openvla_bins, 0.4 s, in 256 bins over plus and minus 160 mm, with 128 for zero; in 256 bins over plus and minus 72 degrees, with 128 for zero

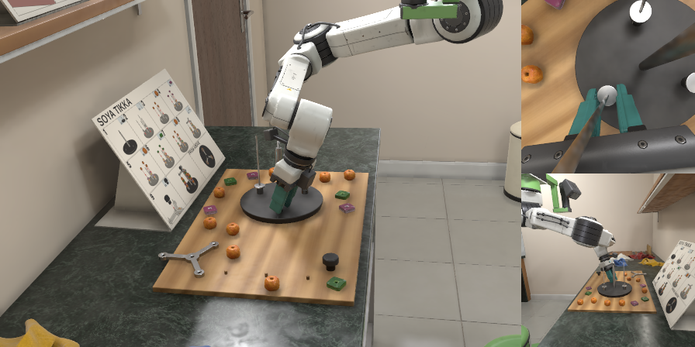R 45 66 1381, -26 76 59, 58 -37 73, 25. Base. Camera 1494, -6 -91 -41

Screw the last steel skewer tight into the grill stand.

128 128 128 129 140 134 0 128 128 128
